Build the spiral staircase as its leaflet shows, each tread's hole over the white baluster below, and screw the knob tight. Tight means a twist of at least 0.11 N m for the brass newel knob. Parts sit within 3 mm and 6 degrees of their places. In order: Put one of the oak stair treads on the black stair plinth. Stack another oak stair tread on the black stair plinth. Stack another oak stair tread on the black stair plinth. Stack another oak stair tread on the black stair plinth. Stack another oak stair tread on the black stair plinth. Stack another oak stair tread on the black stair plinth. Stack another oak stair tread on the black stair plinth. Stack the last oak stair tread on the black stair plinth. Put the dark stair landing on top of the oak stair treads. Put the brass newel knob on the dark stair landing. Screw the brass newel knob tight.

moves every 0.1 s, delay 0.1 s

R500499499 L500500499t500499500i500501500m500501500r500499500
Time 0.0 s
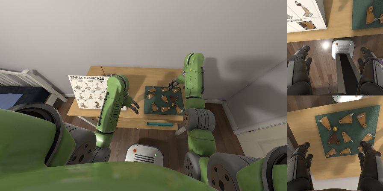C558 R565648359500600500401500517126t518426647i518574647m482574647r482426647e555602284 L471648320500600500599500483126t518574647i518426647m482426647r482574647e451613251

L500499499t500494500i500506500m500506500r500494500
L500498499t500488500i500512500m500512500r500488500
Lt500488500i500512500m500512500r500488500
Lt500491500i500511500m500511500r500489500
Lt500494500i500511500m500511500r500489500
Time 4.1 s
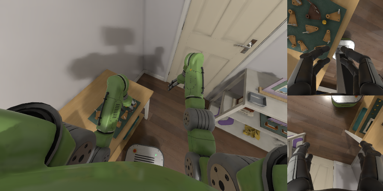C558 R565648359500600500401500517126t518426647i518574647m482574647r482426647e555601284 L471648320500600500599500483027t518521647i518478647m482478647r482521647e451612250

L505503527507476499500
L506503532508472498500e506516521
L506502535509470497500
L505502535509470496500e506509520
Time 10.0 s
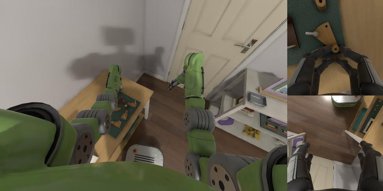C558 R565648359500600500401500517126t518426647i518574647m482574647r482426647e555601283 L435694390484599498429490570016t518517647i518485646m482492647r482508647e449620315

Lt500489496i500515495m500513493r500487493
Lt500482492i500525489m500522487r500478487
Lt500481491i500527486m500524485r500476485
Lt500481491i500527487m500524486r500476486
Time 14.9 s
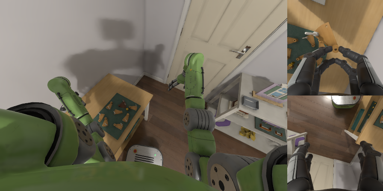C558 R565648359500600500401500517126t518426647i518574647m482574647r482426647e556601284 L380663323490599493403492523011t518514646i518487646m482495645r482505645e434627274

L467494459499490500500
L467493459499491500500i500527486
L467494459499491500500
L467493458499490501500
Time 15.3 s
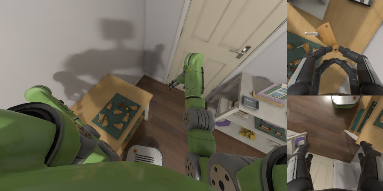C558 R565648359500600500401500517126t518426647i518574647m482574647r482426647e556601284 L365661306492599491401493510011t518514646i518487646m482495645r482505645e429625270

L468494458499490501500
L468494459499491500500
L467494459499491500500
L467494458499491501500
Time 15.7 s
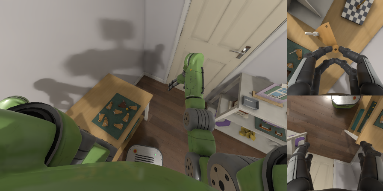C558 R565648359500600500401500517126t518426647i518574647m482574647r482426647e556601284 L351658288494599490400494495011t518514646i518487646m482495645r482505645e421622267

L468495458499491501500
L468496459500491501500
L468498459500490501500
L469499460499491501500
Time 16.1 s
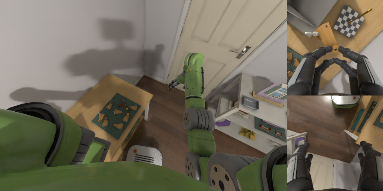C558 R566648359500600500401500517126t518426647i518574647m482574647r482426647e556601284 L337657271496599489402494481011t518514646i518487646m482495645r482505645e411620263

L472500463499492501500
L476501468499493501500
L482502475499494501500
L487503482500496501500
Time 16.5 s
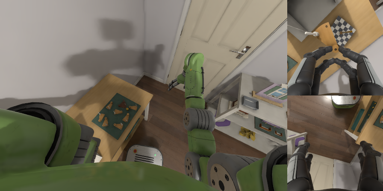C558 R566648359500600500401500517126t518426647i518574647m482574647r482426647e556601284 L326658257497599487405494471011t518514646i518487646m482495645r482505645e402617259

L494502491
L499500497
hold
hold
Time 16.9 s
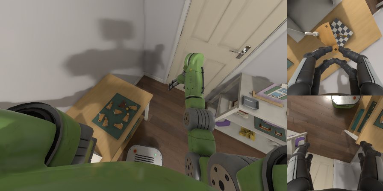C558 R566648359500600500401500517126t518426647i518574647m482574647r482426647e556601284 L324659255497599487405493469011t518514646i518487646m482495645r482505645e400617258

hold
hold
L496500492499499500500
L492501486499499499500
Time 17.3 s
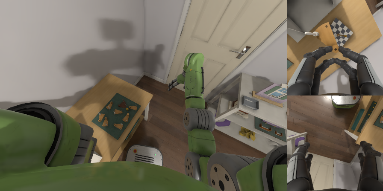C558 R566648359500600500401500517126t518426647i518574647m482574647r482426647e556601284 L323659254497599487405493469011t518514646i518487646m482495645r482505645e400617258

L491502482500499498500
L491502481500499498500
L492502484499499499500
L494501487
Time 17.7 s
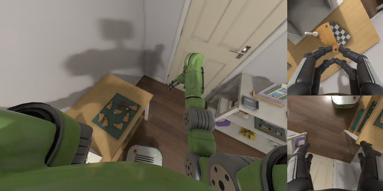C558 R566648359500600500401500517126t518426647i518574647m482574647r482426647e556601284 L319661247500599486406495468011t518514646i518487646m482495645r482505645e395614255

L497500491500499500500
L498499495
L500502497
L501504498
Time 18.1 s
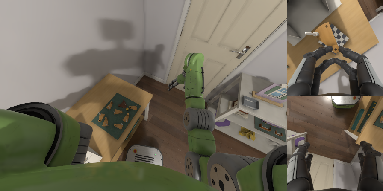C558 R566648359500600500401500517126t518426647i518574647m482574647r482426647e556601284 L318661245500599486406496467011t518514646i518487646m482495645r482505645e393614254

L501505499
L500505499
L501506499500500500500
L501507499
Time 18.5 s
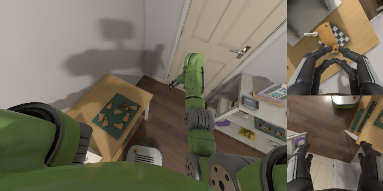C558 R566648359500600500401500517126t518426647i518574647m482574647r482426647e556601284 L318663245500599486406495467011t518514646i518487646m482495645r482505645e393614254

L501509498
L500505498
L501502499
L501501500t500483492i500528485
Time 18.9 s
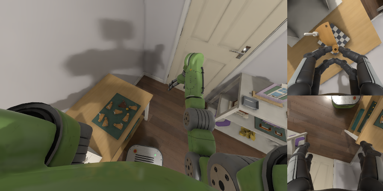C558 R566648359500600500401500517126t518426647i518574647m482574647r482426647e556601284 L318666245501599486406496467011t518514646i518487646m482495645r482505645e394615254

L500502499
L499502498
L499503499
L500504499
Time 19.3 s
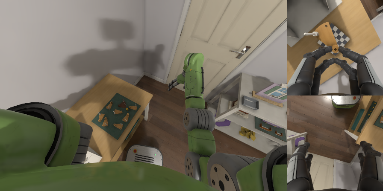C558 R565648359500600500401500517126t518426647i518574647m482574647r482426647e555601284 L317666245500599486406495466011t519514646i518487646m482495645r482505645e392615254

hold
L500504499
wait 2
L500500499
L501497499
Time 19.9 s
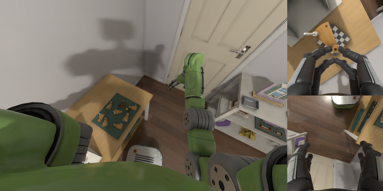C558 R565648359500600500401500517126t518426647i518574647m482574647r482426647e555602284 L317666245500599485406495467011t519514646i518487646m482495645r482505645e393615254

L501498499
L501500499
L501500499
L500501500
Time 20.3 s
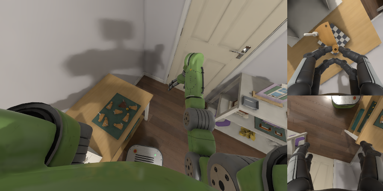C558 R566648359500600500401500517126t518426647i518574647m482574647r482426647e556601284 L318666245501599486406496467011t519514646i518487646m482495645r482505645e394616254

L499502498
L499501497
L500501498
L500502499
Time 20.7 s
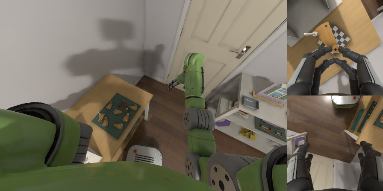C558 R565648359500600500401500517126t518426647i518574647m482574647r482426647e556601284 L317666245501599486406496467011t519514646i518487646m482495645r482505645e393616254

hold
L500500499
hold
hold
L500504499
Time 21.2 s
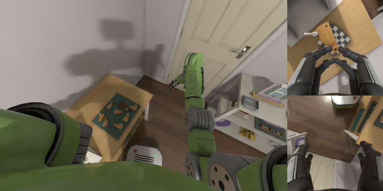C558 R566648359500600500401500517126t518426647i518574647m482574647r482426647e556601284 L318667245501599486406496467011t519514646i518487646m482495645r482505645e393616254

L500509499
L500514499499501501500
L500518499498501502500
L500523499497500503500
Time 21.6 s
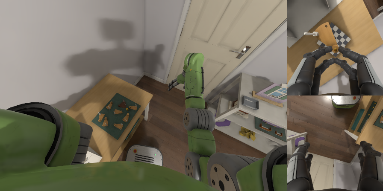C558 R566648359500600500401500517126t518426647i518574647m482574647r482426647e556601284 L318671245500599485406495467011t519514646i518487646m482495645r482505645e394617254

L500528499496500503500
L500531499497500503500
L500531499498500503500
L500528499
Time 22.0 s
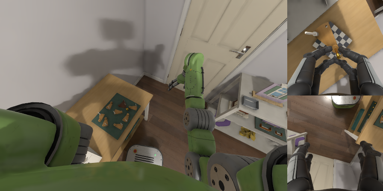C558 R565648359500600500401500517126t518426647i518574647m482574647r482426647e556601284 L318684245497598480406490467011t519514646i518487646m482495645r482505645e397623255

L500523499
L500517499
L500512499
L500509499
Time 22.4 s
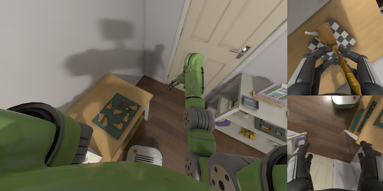C558 R566648359500600500401500517126t518426647i518574647m482574647r482426647e556601284 L318693245496598479406489467011t519514646i518487646m482495645r482505645e397624256

L500507499
L499506499500501500500
L499506499
L500506499500501500500
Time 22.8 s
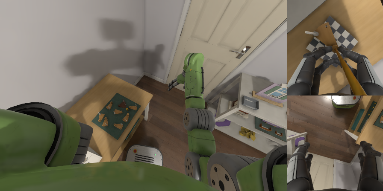C558 R565648359500600500401500517126t518426647i518574647m482574647r482426647e556601284 L318696245496598479406489467011t519514646i518487646m482495645r482505645e396624256

L500506499
hold
L500502499
hold
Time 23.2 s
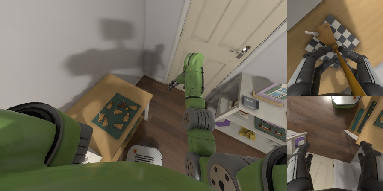C558 R565648359500600500401500517126t518426647i518574647m482574647r482426647e556601284 L318699245496598479406489468011t519514646i518487646m482495645r482505645e396624256

hold
L499506498
L499512498500499501500
L499514499
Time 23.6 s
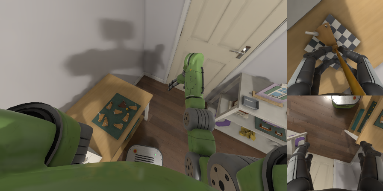C558 R565648359500600500401500517126t518426647i518574647m482574647r482426647e556601284 L318701245496598479406489467011t518514646i518487646m482495645r482505645e395624256

L499512499500499501500
L499510499
L499507499t500487495i500522490m500518490r500482490
L499504499t500496498i500508497m500507497r500493497
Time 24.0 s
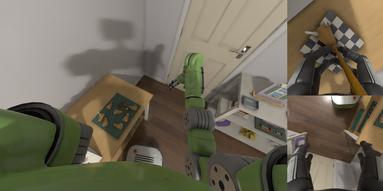C558 R565648359500600500401500517126t518426647i518574647m482574647r482426647e556601284 L318706245496598479407489466011t519514646i518487646m482495645r482505645e394623256

Lt500501500i500499500m500499500r500501500
Lt500501500m500499500r500501500
Lt500502500i500499500m500498500r500502500
Lt500503500i500499501m500498500r500502500
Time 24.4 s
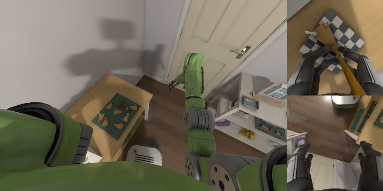C558 R565648359500600500401500517126t518426647i518574647m482574647r482426647e556601284 L317706245495598479407488466016t519516646i518484645m482493646r482507646e394623256

Lt500506500i500495501m500493500r500507500
Li500492501m500488501r500512501
Lt500503500i500491501m500488501r500512501
Li500491501
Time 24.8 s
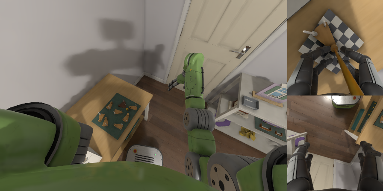C558 R566648359500600500401500517126t518426647i518574647m482574647r482426647e556601284 L317706245495598479407488466025t519521646i518480645m482483646r482517646e394623256

hold
Li500493502m500498500r500502500
Li500494502
Li500494502
L503501498
hold
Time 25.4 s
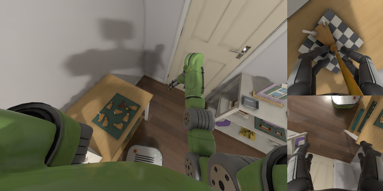C558 R566648359500600500401500517126t518426647i518574647m482574647r482426647e556601284 L317706245495598479407488466030t519521646i518476646m482479646r482521646e394623256

hold
Li500496502
L503493499
L503480499i500497502
L501465499i500503500
L502455498i500506499
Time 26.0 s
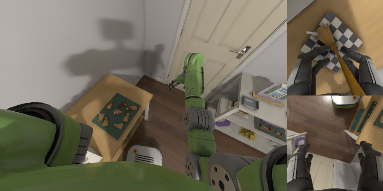C558 R566648359500600500401500517126t518426647i518574647m482574647r482426647e556601284 L318700245495598479407488466034t519521646i518472648m482479646r482521646e397624256

L502450498
L501447499i500504499
L501446499
L501446499
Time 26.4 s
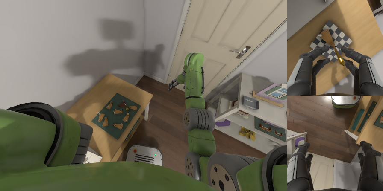C558 R566648359500600500401500517126t518426647i518574647m482574647r482426647e556601284 L317679245494598479407487466028t519521646i518478647m482479646r482521646e398622256

L505449505500501498500
L514455514500502498500
L523468524500503499500
L530485534501505499500
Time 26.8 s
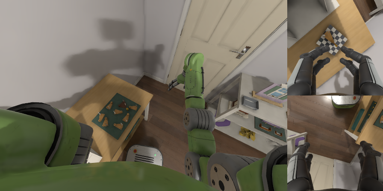C558 R566648359500600500401500517126t518426647i518574647m482574647r482426647e557601284 L321659249494598479406488468027t519521646i518478647m482479646r482521646e401618258

L534498539501506498500
L535504541501507498500
L535507541501507498500
L535510540501506498500
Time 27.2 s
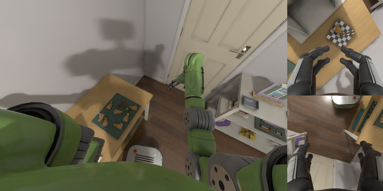C558 R566648359500600500401500517126t518426647i518574647m482574647r482426647e556601284 L335658266493598481403489477027t519521646i518478647m482479646r482521646e412622263

L534512539501506499500
L534513539501506499500
Re500501501 L535512539501506499500e524505507
L534512538501506499500
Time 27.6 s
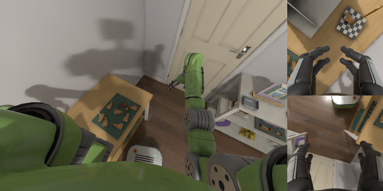C558 R566648359500600500401500517126t518426647i518574647m482574647r482426647e556602284 L349663283492598482402489486027t519521646i518478647m482479646r482521646e424626267

L534513538501506499500
L534513538501506499500
L534512538501506499500
L534512538501506499500
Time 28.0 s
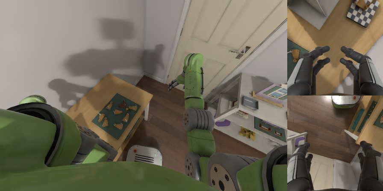C558 R565649359500600500401500517126t518426647i518574647m482574647r482426647e556602284 L363669300491598483401490495027t519521646i518478647m482479646r482521646e431630269

L534513538502507499500
L533512538502507499500
L533512538501506500500
L534512539501506500500
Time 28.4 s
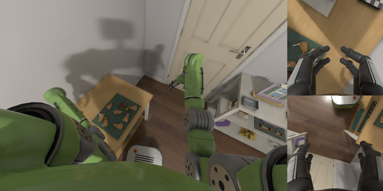C558 R565649359500600500401500517126t518426647i518574647m482574647r482426647e556602284 L378675317490598485401490505027t519521646i518478647m482479646r482521646e436633273

L534512538501506499500
L533512538501506499500
L533512538502506500500
L533512538502507500500
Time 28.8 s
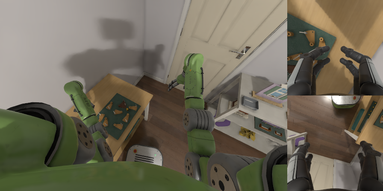C558 R565649359500600500401500517126t518426647i518574647m482574647r482426647e556603284 L392681334489598486401491514027t519521646i518478647m482479646r482521646e438635278

L534512538502507500500
L533513538501506500500
L532514537501506499500
L532515537502506499500
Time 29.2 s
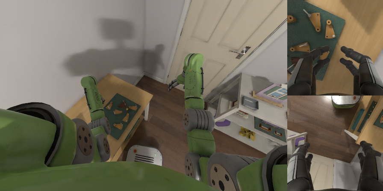C558 R565649359500600500401500517126t518426647i518574647m482574647r482426647e556603284 L406687351487598487403490523027t519521646i518478647m482479646r482521646e441634288

L531514534502506500500
L527513531501505500500
L522511525501504500500
L516510518502503500500
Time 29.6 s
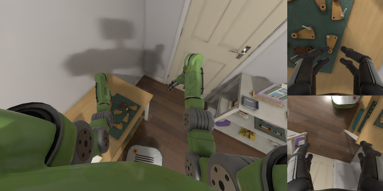C558 R565649358500600500401500517126t518426647i518574647m482574647r482426647e556603283 L419694365486598489405490531027t519521646i518478647m482479646r482521646e444632297

L509507510
L504502504
hold
hold
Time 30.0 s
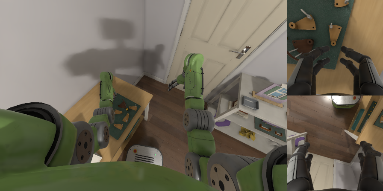C558 R565649358500600500401500517126t518426647i518574647m482574647r482426647e556602283 L422696369486599490406490532027t519521646i518478647m482479646r482521646e444631299

L499499498500501500500
hold
hold
L499508497500498500500
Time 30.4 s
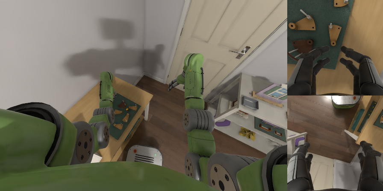C558 R565649359500600500401500517126t518426647i518574647m482574647r482426647e556602283 L422696369486599490406490533027t519521646i518478647m482479646r482521646e444631299

L497517496500497500500
L498523496
L499523498
L500522499501500500500
